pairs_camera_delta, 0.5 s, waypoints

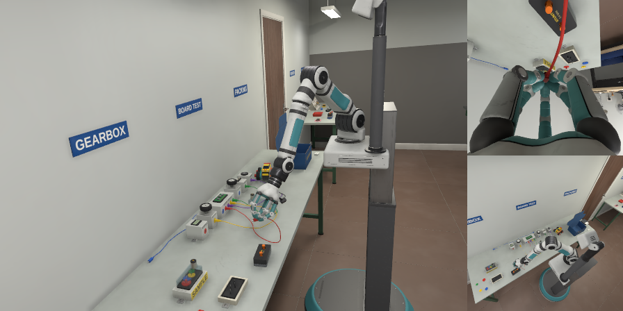R 98 259 1422, -48 87 -12, -23 -26 -94, 7, tips 0 -15 145, 17 1 145, 7 8 142, -5 7 143, -8 -4 142. Base. Camera 843, -8 -96 -28

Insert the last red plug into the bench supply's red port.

position x=-69 y=+8 z=+69 rotation rx=+2.0 ry=+19.7 rz=+5.8 grip=-7 thumb thumb_x=+0 thumb_y=+6 thumb_z=-3 index index_x=-12 index_y=-2 index_z=-6 middle middle_x=-3 middle_y=-3 middle_z=-2 ring ring_x=+3 ring_y=-4 ring_z=-3 little little_x=+4 little_y=+3 little_z=-3 | base forward=+0 left=+0 turn_left=+0.0
